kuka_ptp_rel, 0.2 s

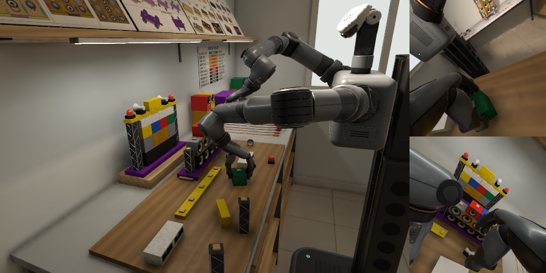R joints 122 33 -90 92 -93 77 -91, 480 126 228, 0 0 -100, 100 -5 0, 63, tips 17 7 124, 27 86 125, 6 87 125, -16 87 121. L joints 75 80 -81 110 128 -90 -116, 426 265 50, 0 0 -100, 92 40 0, 48, tips 17 -13 124, 26 -77 125, 6 -77 125, -15 -77 121. Torso joints 628. Base. Camera 197 1074 508, 39 -86 -34, -92 -39 -5

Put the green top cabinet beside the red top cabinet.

R: PTP_REL {A1 0.03, A2 0.04, A3 0.01, A4 0.08, A5 0.00, A6 0.01, A7 0.05}
R: GRIP(63.7)
L: PTP_REL {A1 0.11, A2 0.16, A3 0.12, A4 0.15, A5 0.13, A6 -0.14, A7 0.10}
L: GRIP(51.7)
L: SET_thumb({thumb_x 0.0, thumb_y 2.5, thumb_z 0.1})
L: SET_index({index_x 0.1, index_y -1.8, index_z 0.1})
L: SET_middle({middle_x 0.0, middle_y -2.4, middle_z 0.1})
L: SET_ring({ring_x 0.0, ring_y -1.3, ring_z -0.2})
